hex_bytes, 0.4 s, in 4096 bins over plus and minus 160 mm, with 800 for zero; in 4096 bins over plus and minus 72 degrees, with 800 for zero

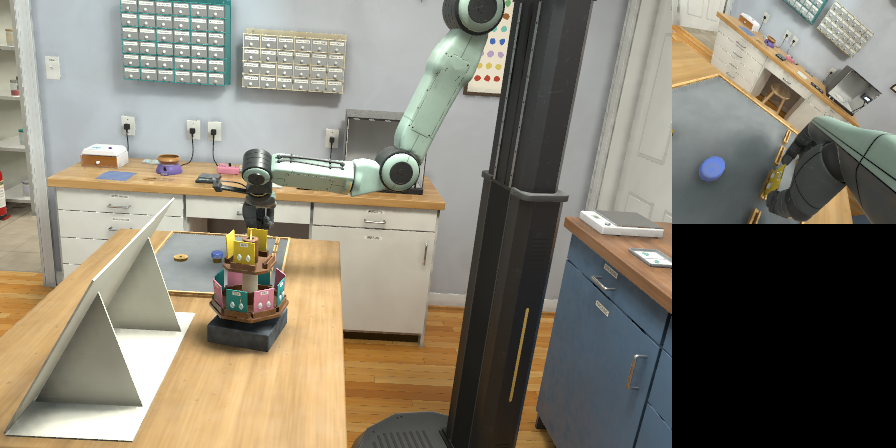R -189 536 1463, 0 100 0, 0 0 100, 27, tips 19 24 149, 19 88 150, 8 52 89, -14 48 79. Base. Camera 601, 2 31 95, 100 -6 0

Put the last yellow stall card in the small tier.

805801811800800800CB18028168008037F48007FC7FD7FF800800801800800800
